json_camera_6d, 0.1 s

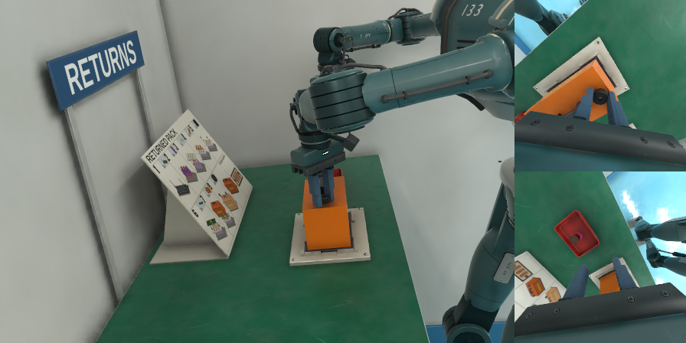R 208 -128 1404, 15 93 33, 89 2 -46, 45. L 141 57 1161, 15 93 34, -80 32 -51, 25. Base. Camera 593, -15 -93 -34
{"right": {"position": [0.208, -0.128, 1.404], "rotation": [0.436, -0.366, 0.822, 0.887, 0.021, -0.461], "gripper": 0.045}, "left": {"position": [0.141, 0.057, 1.161], "rotation": [0.585, 0.187, -0.789, -0.796, 0.318, -0.514], "gripper": 0.025}, "base": [0.000, 0.000, 0.000]}

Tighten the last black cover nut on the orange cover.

{"right": {"position": [0.208, -0.128, 1.404], "rotation": [0.436, -0.366, 0.822, 0.887, 0.021, -0.461], "gripper": 0.045}, "left": {"position": [0.143, 0.058, 1.162], "rotation": [0.540, 0.209, -0.815, -0.827, 0.315, -0.467], "gripper": 0.015}, "base": [0.000, 0.000, 0.000]}
